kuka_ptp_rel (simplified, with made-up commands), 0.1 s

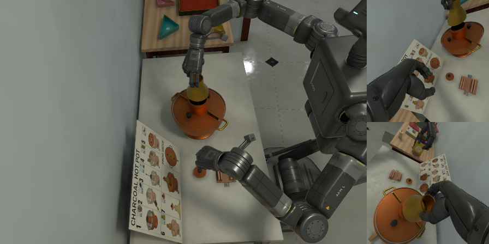R joints 98 46 -85 87 112 -67 -30, 518 -154 1066, 0 0 -100, 34 94 0, 46, tips 15 15 124, 24 76 125, 6 77 125, -10 43 56, -22 42 50. L joints 52 43 -23 103 73 -91 -3, 490 222 1030, -5 -8 -100, -75 67 -2, 33, tips 15 -23 125, 23 -70 125, 6 -70 125, -10 -41 66, -21 -39 60. Torso joints 305. Base. Camera 547 658 1932, 3 -57 -82, -100 3 -6

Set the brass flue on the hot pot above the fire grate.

R: PTP_REL {A1 -0.29, A2 0.07, A3 -0.05, A4 0.14, A5 -0.16, A6 0.26, A7 -0.06}
R: GRIP(31.5)
L: GRIP(32.9)
